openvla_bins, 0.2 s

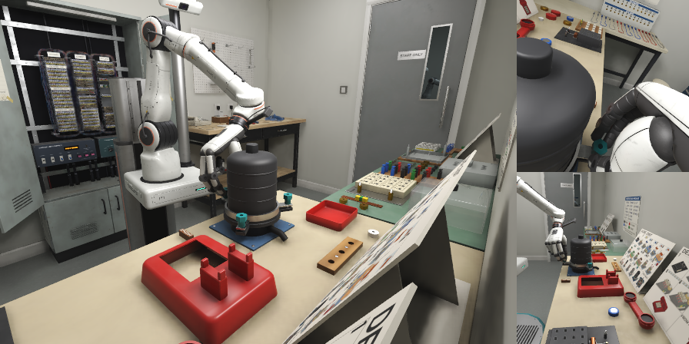R -94 48 789, 13 99 8, -85 15 -51, 18, tips 21 47 176, 33 86 178, 9 86 177, -14 57 89, -30 57 80. Base. Camera 361, 1 -96 -29

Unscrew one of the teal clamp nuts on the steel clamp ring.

127 128 128 129 54 105 6 128 128 128 128 128 128 128 128 128 128 128 126 128 128 127 128 128 128
